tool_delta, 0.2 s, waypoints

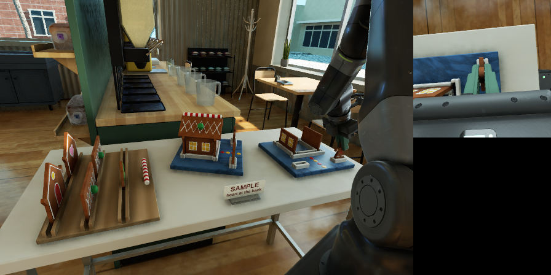R 509 346 744, 43 89 13, 30 0 -95, 8. Base. Camera 429, 1 41 91, 100 -4 0

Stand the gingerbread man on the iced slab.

R500500500501500499517 B500501500
